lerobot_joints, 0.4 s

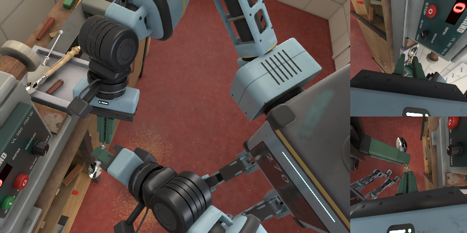R joints 4 133 21 105 143 -57 150, 491 -304 310, 21 34 -92, 77 -64 -6, 2. L joints 133 -6 -97 75 -86 36 -60, 515 -265 311, 30 -74 -60, 38 -49 78, 20. Torso joints 429. Camera 556 -113 798, -40 -30 -87, -84 50 22
{"right_j1.pos": 4.0, "right_j2.pos": 133.3, "right_j3.pos": 21.4, "right_j4.pos": 104.7, "right_j5.pos": 142.9, "right_j6.pos": -57.1, "right_j7.pos": 150.4, "right_grip.pos": 2, "left_j1.pos": 132.8, "left_j2.pos": -6.3, "left_j3.pos": -96.6, "left_j4.pos": 74.8, "left_j5.pos": -85.7, "left_j6.pos": 35.6, "left_j7.pos": -60.2, "left_grip.pos": 18, "t1.pos": 428.7}

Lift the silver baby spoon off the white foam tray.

{"right_j1.pos": 4.0, "right_j2.pos": 133.3, "right_j3.pos": 21.4, "right_j4.pos": 104.8, "right_j5.pos": 142.9, "right_j6.pos": -57.1, "right_j7.pos": 150.4, "right_grip.pos": 0, "left_j1.pos": 132.1, "left_j2.pos": -7.4, "left_j3.pos": -96.7, "left_j4.pos": 73.1, "left_j5.pos": -85.8, "left_j6.pos": 35.4, "left_j7.pos": -60.9, "left_grip.pos": 18, "t1.pos": 428.7}
